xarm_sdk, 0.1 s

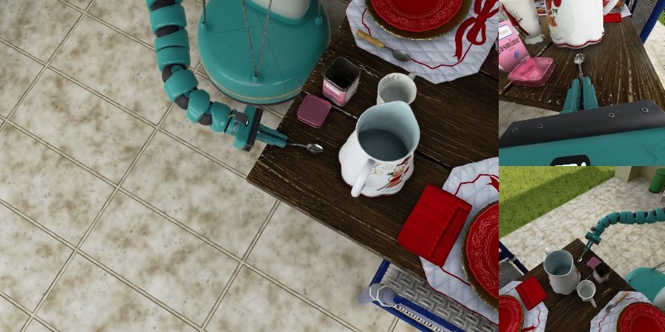R 534 430 15, -23 91 -34, 95 29 13, 7. Camera 933 729 1488, -19 -22 -96, -51 85 -9
arm.set_servo_cartesian([534.4, 429.6, 15.4, 158.4, -68.6, 127.5])
arm.set_gripper_position(54)

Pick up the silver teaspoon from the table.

arm.set_servo_cartesian([535.1, 429.6, 15.8, 168.2, -69.8, 116.1])
arm.set_gripper_position(4)
